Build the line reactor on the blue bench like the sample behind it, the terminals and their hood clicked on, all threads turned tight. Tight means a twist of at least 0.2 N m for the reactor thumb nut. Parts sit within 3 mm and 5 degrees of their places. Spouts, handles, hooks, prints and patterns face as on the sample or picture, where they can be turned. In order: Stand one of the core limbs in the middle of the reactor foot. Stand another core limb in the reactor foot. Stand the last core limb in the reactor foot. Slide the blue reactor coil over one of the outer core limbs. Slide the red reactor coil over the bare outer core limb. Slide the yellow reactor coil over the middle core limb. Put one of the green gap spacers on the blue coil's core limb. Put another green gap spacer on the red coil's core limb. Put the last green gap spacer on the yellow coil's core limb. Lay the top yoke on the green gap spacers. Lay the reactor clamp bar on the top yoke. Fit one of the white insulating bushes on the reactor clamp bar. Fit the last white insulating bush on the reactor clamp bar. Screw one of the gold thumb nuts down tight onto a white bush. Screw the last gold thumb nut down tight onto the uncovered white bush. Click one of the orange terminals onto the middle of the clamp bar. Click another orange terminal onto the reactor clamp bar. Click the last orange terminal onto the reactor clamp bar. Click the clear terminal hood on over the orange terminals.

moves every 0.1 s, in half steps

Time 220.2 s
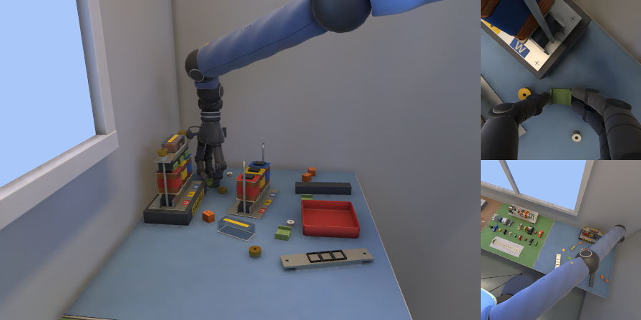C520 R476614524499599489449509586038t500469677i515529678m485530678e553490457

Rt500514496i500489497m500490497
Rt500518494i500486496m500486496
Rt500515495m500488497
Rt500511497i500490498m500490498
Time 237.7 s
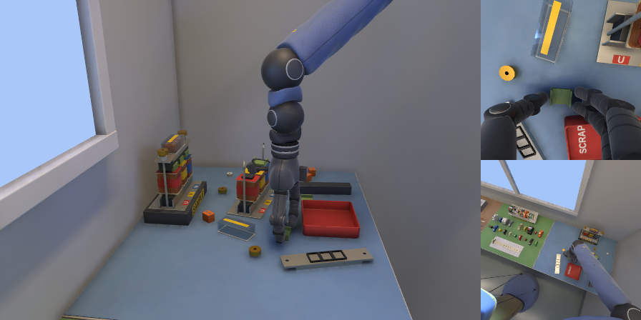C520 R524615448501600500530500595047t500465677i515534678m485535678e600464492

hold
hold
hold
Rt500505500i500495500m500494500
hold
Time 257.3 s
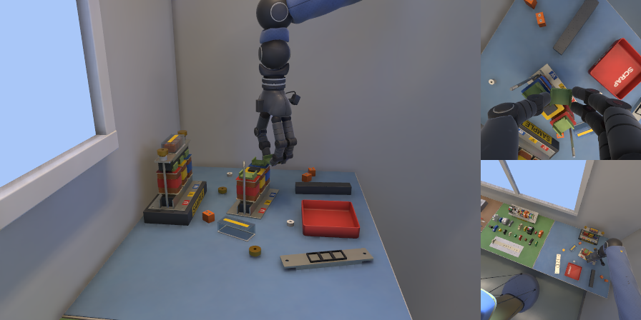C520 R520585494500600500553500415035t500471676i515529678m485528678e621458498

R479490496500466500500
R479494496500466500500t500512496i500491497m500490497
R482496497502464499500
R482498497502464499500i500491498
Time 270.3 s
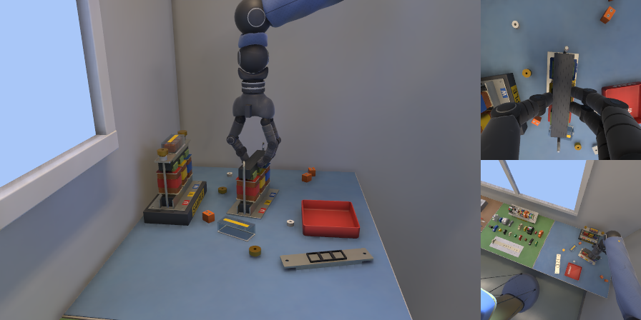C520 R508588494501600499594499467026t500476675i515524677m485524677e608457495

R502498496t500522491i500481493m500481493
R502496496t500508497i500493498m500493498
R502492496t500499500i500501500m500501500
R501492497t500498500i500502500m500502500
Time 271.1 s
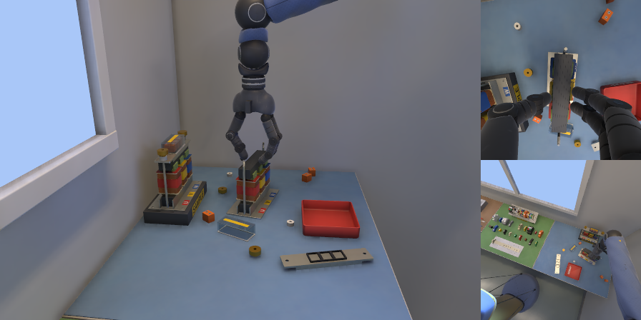C520 R508585494501600499594499466039t500469676i515531678m485531678e609456495

R516462472500510500500t500489501
R526464454500518500500i500504500m500504500
R535468437502526499500e523492507
R536472432502530499500e520490507
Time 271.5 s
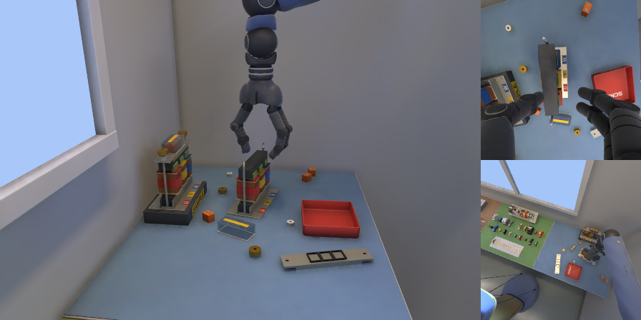C520 R513578484500600500589500454059t500459677i515540678m485540678e614454497

R533474434500528500500
R528478446499522498500
R523486461499516498500
R511490479
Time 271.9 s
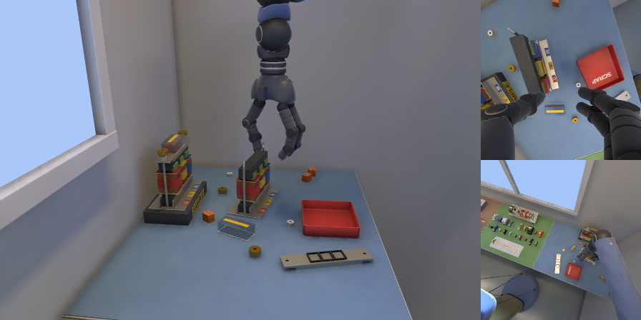C520 R518574474500600501580500440059t500459677i515540678m485540678e618453498

R505496492
hold
R502496496500502500500
hold
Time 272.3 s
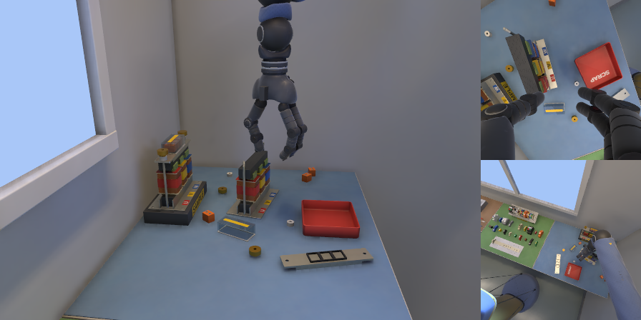C520 R519573472500600500579500438059t500459677i515540678m485540678e618453498

R501496497500500500500
Rt500499500
Rt500492502i500508502m500508502
Rt500476504i500524504m500524504
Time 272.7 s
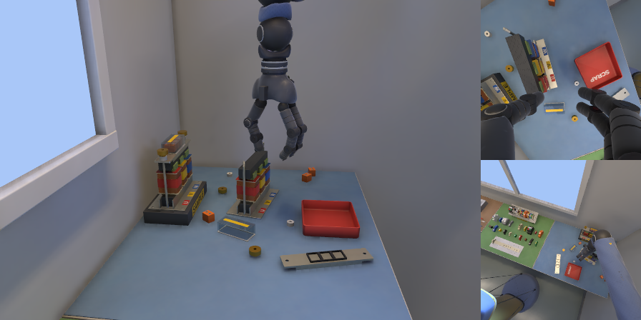C520 R519573472500600500579500438063t500457677i515542678m485542678e618453498

R503496498t500461503i500534503m500534503
Rt500462499i500541498m500541498
Rt500473496
Rt500486496
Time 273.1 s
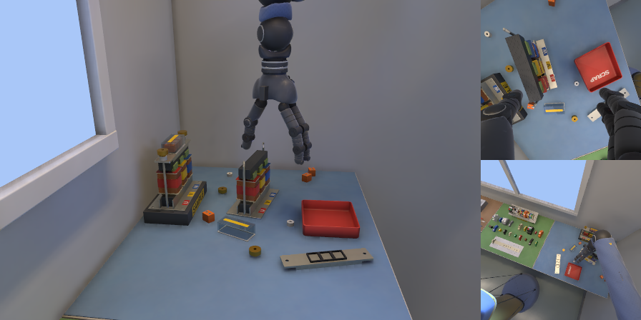C520 R519573472500600500579500438149t500414679i515585680m485585680e618453498

hold
Rt500498499
R503498493t500504500i500497500m500497500
R512510477503508501500t500512500i500489500m500489500
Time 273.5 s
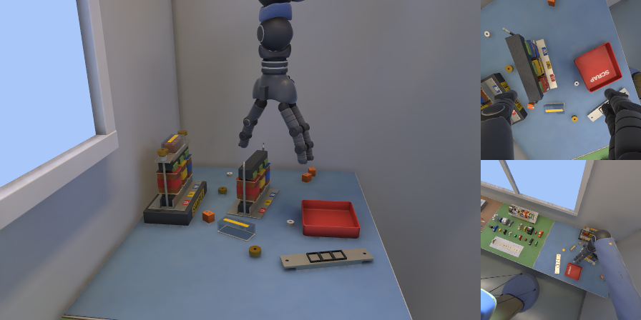C520 R519573472500600500579500438152t500409677i515589679m485589679e618453498

R521524457505518501500i500489499
R530536438505524501500t500510499i500490499m500490499
R537546425507530503500t500507499i500490499m500491499
R538550419509532504500t500506499i500488500m500490499e479518496
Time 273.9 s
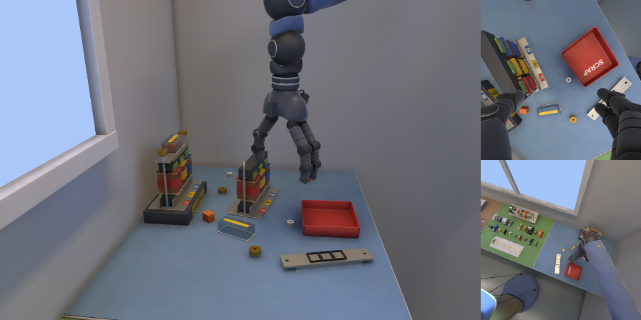C520 R525582460499600505566504425129t500423677i515574678m485575678e617457497

R540550418508532502500t500506500i500488500m500489500e470520492
R541548420507534503500t500507500i500487500m500488500e470522492
R541550420508534505500t500508500i500488500m500488500
R541550420508532505500t500508500i500488500m500488500
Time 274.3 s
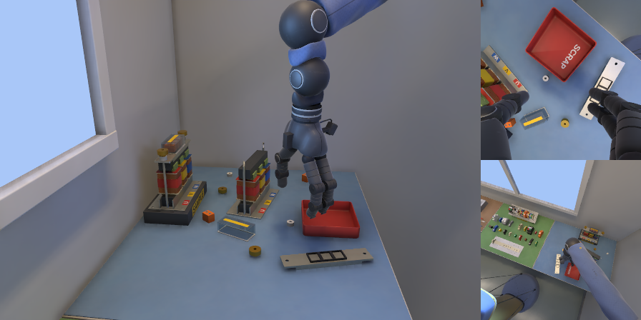C520 R533592445499599511547510413109t500430677i515561678m485562678e608462495

R539550421506532506500t500508500i500488500m500488500
R540550423506532506500t500509500i500488495m500488498
R538548426506530506500t500509500i500488490m500488492
R528542441506522506500t500510500i500487483m500488487e452530477
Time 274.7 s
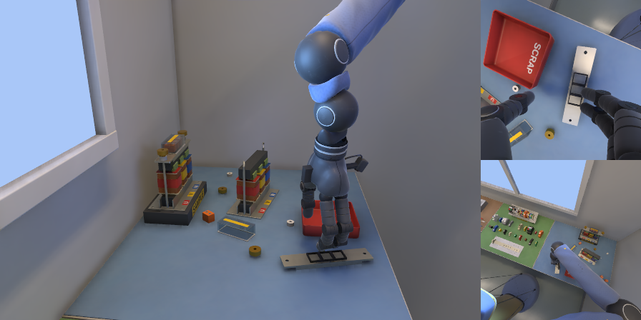C520 R542605426498598518521518404080t500442677i515543673m485545675e596470490

R520534460504514502500t500509500i500495493m500490485
R510518478501508502500t500512494i500496493m500496493
R505504492t500512489m500498495
Rt500512485i500498496
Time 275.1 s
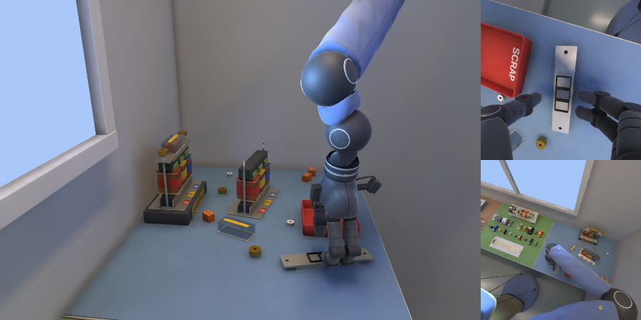C520 R544610421498598520514520403056t500456671i515535662m485536662e590474487

Rt500510491i500498498m500497497
Rt500511500i500493497m500492497
R501500497t500499500i500501500m500500499
R501516497t500500497i500501500m500501500
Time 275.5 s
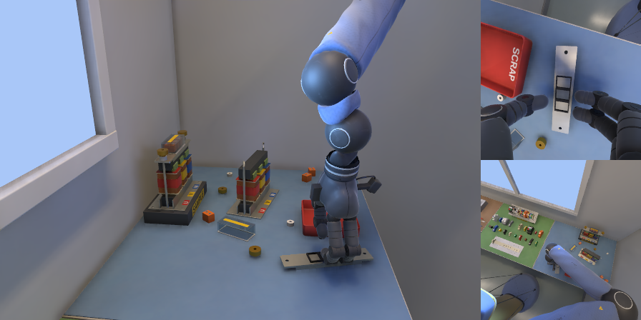C520 R544610421498598520514520403041t500468664i515531659m485530659e590474487

R502530499t500496495i500504501m500504501
R503528498
R503516498t500498498
R501510497
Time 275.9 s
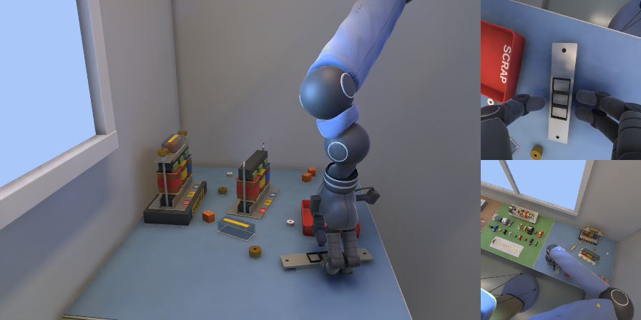C520 R544616421498598520514520403048t500464659i515534660m485534660e590477486

R501510497
R503506498
R503502498
hold
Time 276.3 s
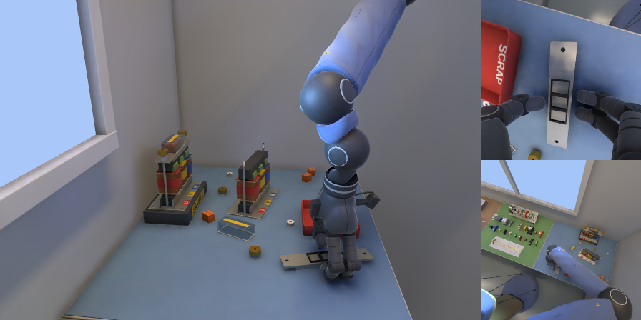C520 R544618421498598520514520403048t500464658i515534660m485534660e589478486

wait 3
R501500497
R502502499
Ri500501501m500501501
hold
hold
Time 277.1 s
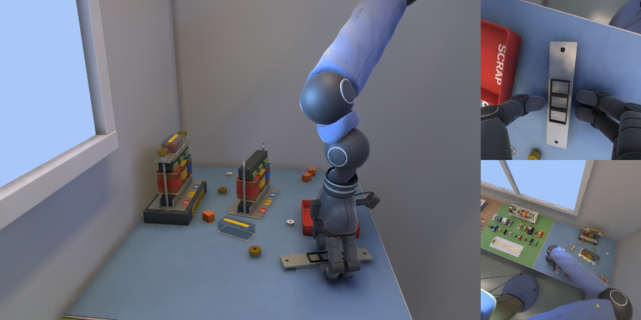C520 R544619421498598519514520403048t500464658i515534659m485534660e590478486

R502498499
Rm500502501
R501498497i500501501
R501498497500500500500m500501501
hold
Ri500501501
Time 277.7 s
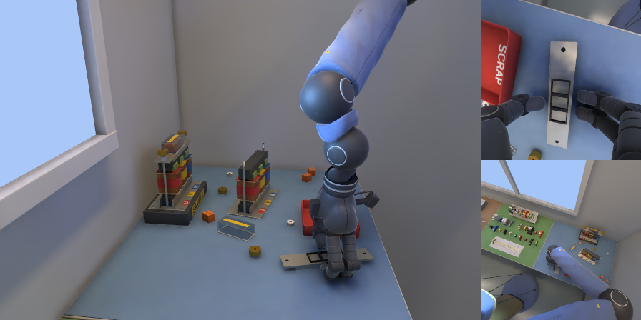C520 R544618421498598519514519403049t500464658i515535660m485535660e590478486

Rt500504500i500496500m500496500
Rt500505500i500495500m500495500
hold
Rt500506500i500495500m500495500
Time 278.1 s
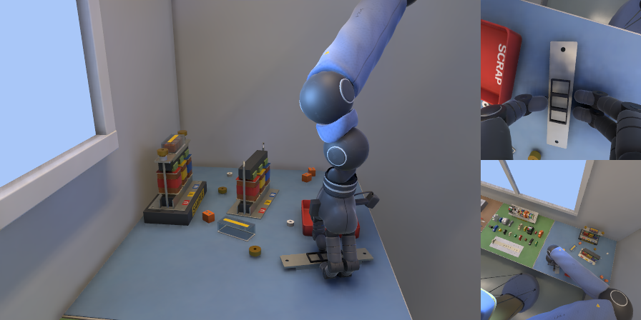C520 R544619421498598519514519403040t500468658i515530660m485530660e590478486

Ri500495500m500495500
Rt500504500i500495500m500495500
Ri500495500m500495500
Rt500502500i500500499m500499500
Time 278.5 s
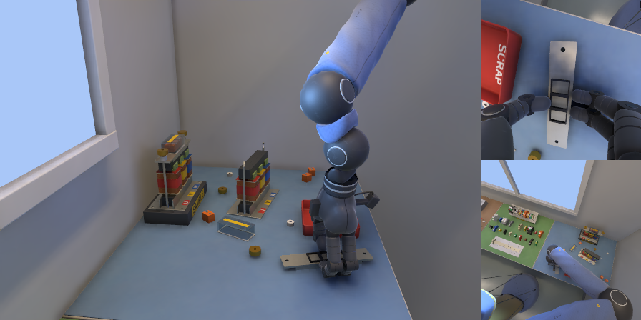C520 R544618421498598519514520403031t500472658i515526661m485526661e590478486

Rt500501499i500497499m500497499
Rt500505497i500493497m500494497
Rt500503498i500495498m500495498
Rt500504499i500495498m500495498
Rt500503500i500496499m500496499
Rt500502500i500497499m500497499
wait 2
R502496499
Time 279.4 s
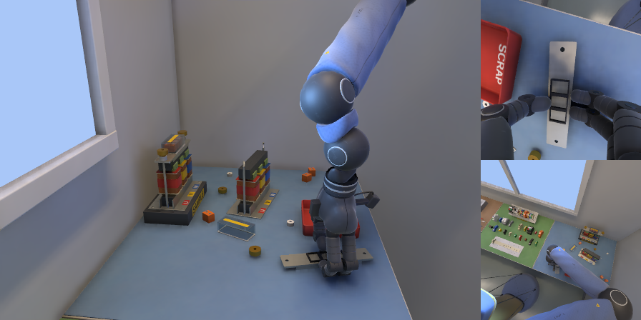C520 R544618421498598520514520403030t500473658i515525660m485525660e590478486

R502494499
R501490497
R500484500
R494470513500494500500t500504498i500497499m500497499
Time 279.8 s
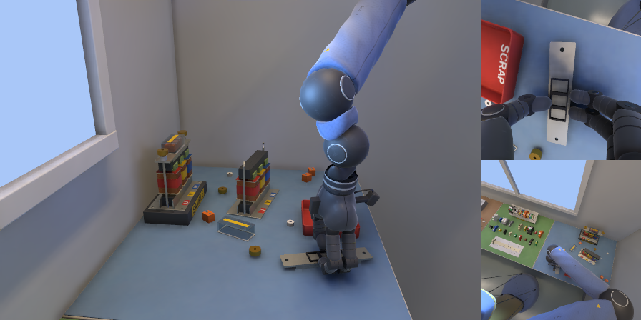C520 R544617421498598519514519403027t500474658i515523659m485523659e591477487

R486456531499486498500t500503499i500496499m500496499e532466518
R476450554499476498500t500503499
R473458556499474498500t500503501i500497501m500497501
R487478529t500503502i500497502m500497502
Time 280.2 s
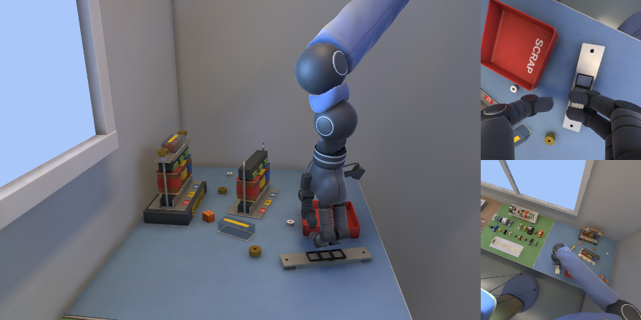C520 R539608431496598518529518406020t500478657i515519659m485519659e599470491

Rt500503501i500497501m500497501
R500498496501500502500t500504500i500496500m500495500
Rt500504500i500495500m500495500
Rt500504500i500495500m500495500
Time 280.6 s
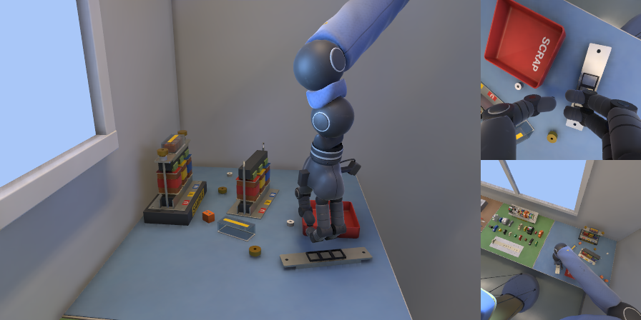C520 R539607432495598518530518407011t500482658i515515660m485515660e600470492

Rt500504500i500495500m500495500
Rt500504500i500495500m500495500
Rt500504500i500495500m500495500
Rt500504500i500496500m500496500
